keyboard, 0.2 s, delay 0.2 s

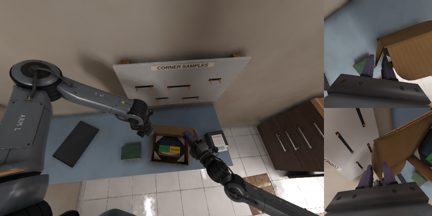R 131 628 152, -50 32 80, -4 92 -39, 30. L -83 681 184, 5 100 7, 82 -1 -57, 24. Base. Head 15 63. Camera 915, 0 89 45, 100 0 0

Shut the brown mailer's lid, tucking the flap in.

R> d10 f1 w2 k8 q5 l4 z40 L> a12 r16 w2 k1 q1
